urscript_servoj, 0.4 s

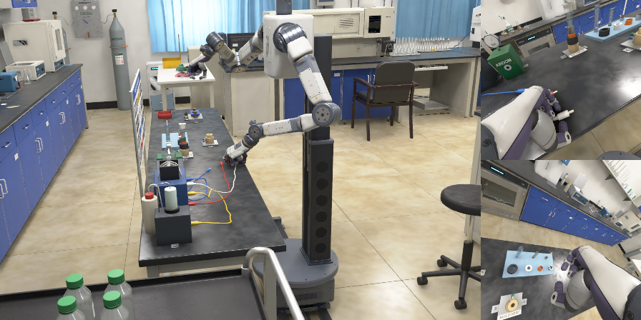R joints 31 54 -30 138 32 -115 78, 436 -288 334, 0 0 -100, 84 -55 0, 12, tips 17 28 107, 18 66 108, 6 44 74, -10 40 66, -21 39 60. L joints -23 28 -31 110 4 -34 42, 309 101 -4, -4 -35 -93, -99 10 0, 12, tips 18 -28 106, 17 -66 108, 6 -44 74, -10 -40 66, -22 -39 60. Torso joints 908. Base. Camera 584 2206 725, -13 -94 -32, -99 15 -3
servoj([0.5460, 0.9348, -0.5157, 2.4157, 0.5620, -2.0039, 1.3572]) # right
rq_move(222) # right
set_thumb([0.017, 0.028, 0.107]) # right
set_index([0.018, 0.066, 0.108]) # right
set_middle([0.006, 0.044, 0.074]) # right
set_ring([-0.010, 0.040, 0.066]) # right
set_little([-0.021, 0.039, 0.060]) # right
servoj([-0.3947, 0.4918, -0.5396, 1.9162, 0.0623, -0.6015, 0.7416]) # left
rq_move(222) # left
set_thumb([0.018, -0.028, 0.106]) # left
set_index([0.017, -0.066, 0.108]) # left
set_middle([0.006, -0.044, 0.074]) # left
set_ring([-0.010, -0.040, 0.066]) # left
set_little([-0.022, -0.039, 0.060]) # left
set_torso([0.908])
set_base([0.000, 0.000, 0.0000])

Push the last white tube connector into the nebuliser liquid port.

servoj([0.5471, 0.9342, -0.5159, 2.4144, 0.5623, -2.0042, 1.3563]) # right
set_middle([0.007, 0.044, 0.074]) # right
set_ring([-0.010, 0.040, 0.065]) # right
set_little([-0.021, 0.039, 0.059]) # right
servoj([-0.3943, 0.4915, -0.5400, 1.9125, 0.0620, -0.5993, 0.7413]) # left
rq_move(246) # left
set_thumb([0.018, -0.033, 0.106]) # left
set_index([0.018, -0.058, 0.108]) # left
set_little([-0.021, -0.039, 0.060]) # left
